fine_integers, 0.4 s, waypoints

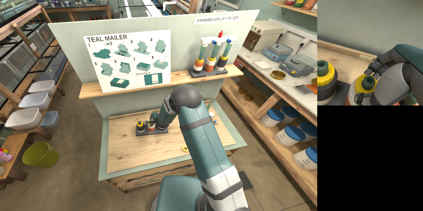R 505 367 1009, -6 37 -93, 99 17 0, 36, tips 16 21 124, 21 72 125, 4 72 125. Base. Head 14 49. Camera 15 192 1808, 63 15 -76, 23 -97 0
50505,36714,100923,-18181,-21645,-3548,3572,1560,2138,12412,2149,7170,12521,378,7249,12458,0,0,0,2359,8636

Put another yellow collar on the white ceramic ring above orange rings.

50502,36604,100866,-18796,-19673,-4969,2090,1578,4041,11911,2067,5978,12228,403,6658,12355,2,0,-2,2356,8635
